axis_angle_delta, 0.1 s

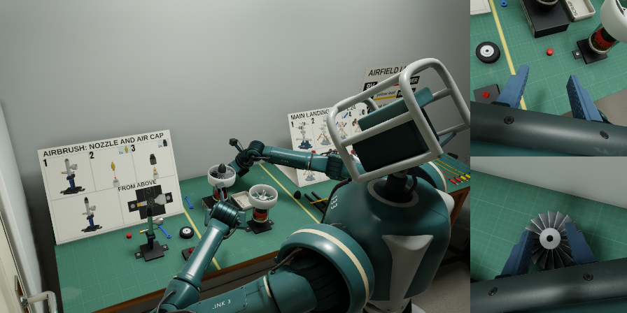R 712 -227 33, 61 10 -79, 16 -99 0, 44. L 441 54 125, 45 -54 -71, -76 -65 0, 52. Base. Camera -145 720 885, 56 -65 -51, -73 -68 7

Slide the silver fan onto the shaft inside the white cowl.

right position: 0.0 0.0 0.0; gripper: 3.8
left position: 0.0 0.0 0.0
base: 0.0 0.0 0.0
